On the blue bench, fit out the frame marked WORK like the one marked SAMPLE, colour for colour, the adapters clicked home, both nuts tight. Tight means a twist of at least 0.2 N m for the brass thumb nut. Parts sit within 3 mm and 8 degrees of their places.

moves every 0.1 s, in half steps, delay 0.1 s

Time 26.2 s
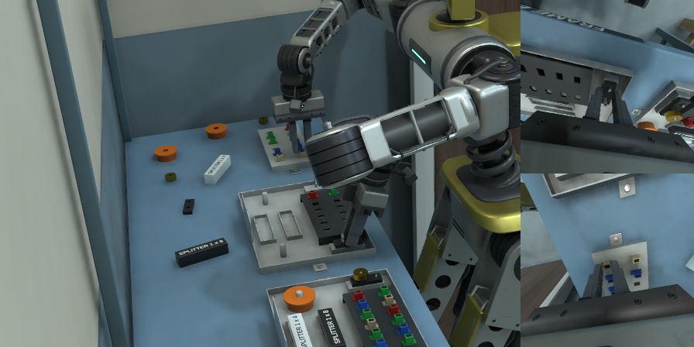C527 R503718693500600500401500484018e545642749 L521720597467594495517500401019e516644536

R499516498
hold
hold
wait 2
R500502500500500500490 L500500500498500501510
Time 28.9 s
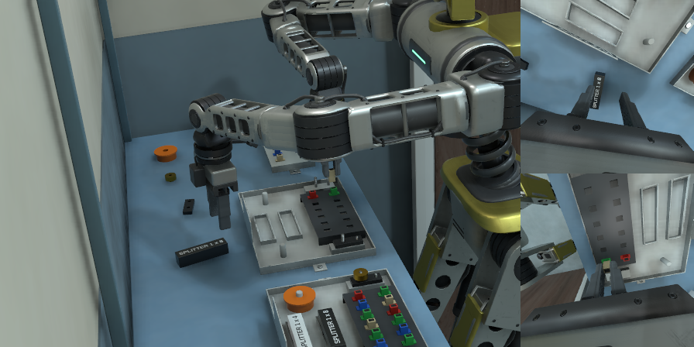C527 R518707640500600501401500484012e499646709 L460706601498600499537500407046e511640550

R505530493 L468550503
R502522499 L489538501
R500516500e500502500 L498522501
L500510500
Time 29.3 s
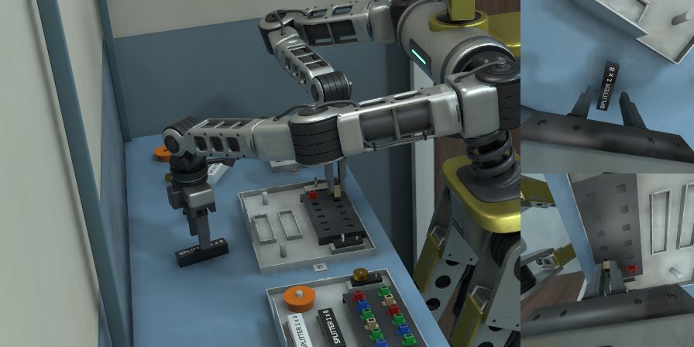C527 R519714638500600500401500484012e498651706 L451716601501600501539500408046e510647561

hold
R500500500
hold
hold
R500504500
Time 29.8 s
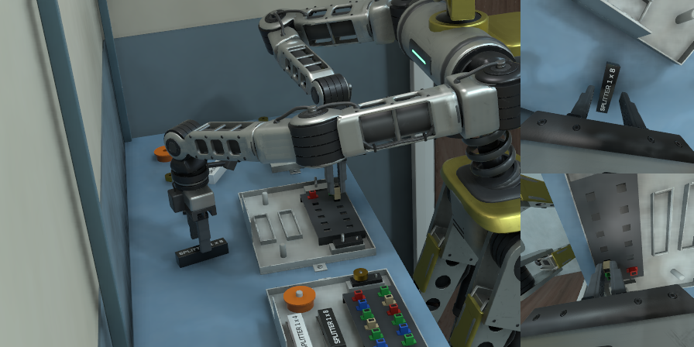C527 R519715638500600500401500484012e498650706 L451717601500600500539500408046e510648561

R500510500
R500518500
R500524500
R500524500
